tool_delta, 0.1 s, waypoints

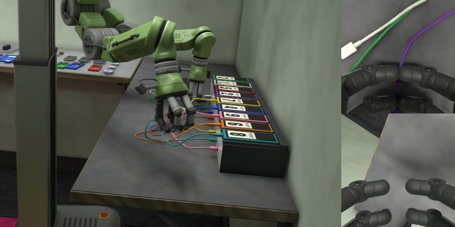R 49 394 1048, 24 91 -33, -40 40 82, 15, tips 18 -16 130, 18 16 131, -18 16 131, -18 -15 130. L 132 501 1698, -6 100 2, 4 -2 100, 0, tips 18 7 131, 18 -6 131, -18 -7 131, -18 7 131. Base. Camera 523, 3 31 95, 100 -8 0

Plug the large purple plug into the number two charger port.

R499500500500500500501t500500500i500501500m500501500r500499500 L500500500500500500500t500479482i500530473m500529475r500471474 B500500500
